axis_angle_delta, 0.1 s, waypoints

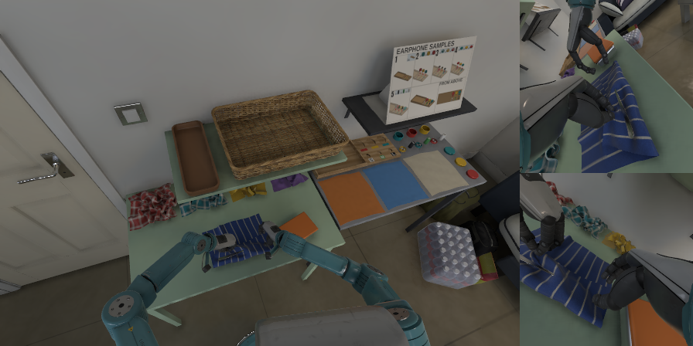R 513 -94 56, 7 21 -98, 100 1 7, 36, tips 15 22 124, 21 72 125, 4 72 125. L 516 61 40, 1 -3 -100, -22 98 -3, 0, tips 14 -43 123, 20 -56 125, 3 -52 124. Base. Camera 156 110 1095, 53 -23 -81, -32 -95 6

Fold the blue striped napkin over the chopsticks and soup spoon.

right position: 0.0 0.0 0.1; rotation: 0.92 0.38 0.10 0.4; gripper: 3.5; thumb: 0.0 0.0 0.0; index: 0.0 0.0 0.0; middle: 0.0 0.0 0.0
left position: -0.5 0.0 0.7; rotation: -0.02 -0.50 0.87 0.4; thumb: 0.4 -2.1 -0.9; index: 0.0 1.8 -0.8; middle: 0.1 0.6 -0.3
base: 0.0 0.0 0.0
